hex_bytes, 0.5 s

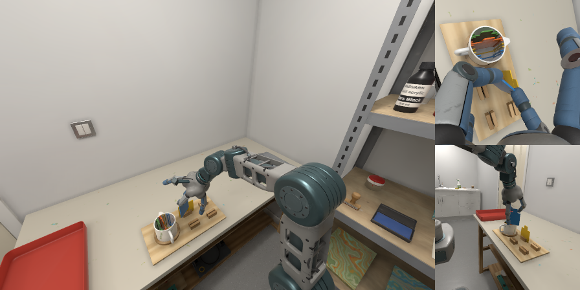R -142 517 496, -55 81 20, 34 0 94, 25, tips 0 -23 157, 97 0 156, 0 21 157, -98 0 155. Base. Camera 725, 0 48 88, 100 0 0

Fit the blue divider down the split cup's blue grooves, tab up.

9477278EEBEF7F82A6EFF800800800800800800800800800800800800800800800
